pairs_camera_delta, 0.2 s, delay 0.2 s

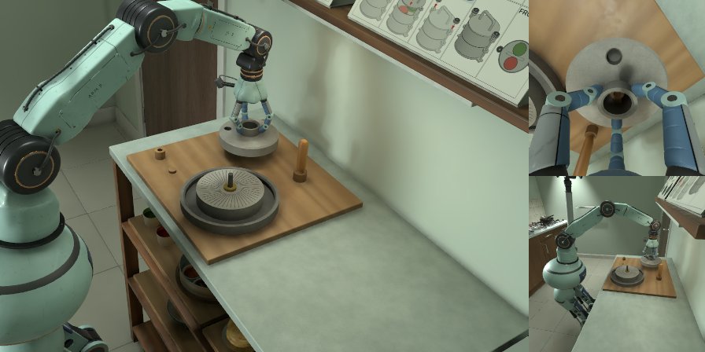R -45 -142 1668, -7 82 57, 71 -37 60, 50, tips 0 -31 146, 28 16 146, -32 18 146. Base. Camera 1803, 6 -82 -57

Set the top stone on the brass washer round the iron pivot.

position x=-9 y=+5 z=-76 rotation rx=+2.3 ry=-28.7 rz=-20.2 grip=-15 thumb thumb_x=+0 thumb_y=+22 thumb_z=-9 index index_x=-29 index_y=-16 index_z=-15 middle middle_x=+29 middle_y=-17 middle_z=-13 | base forward=+0 left=+0 turn_left=+0.0
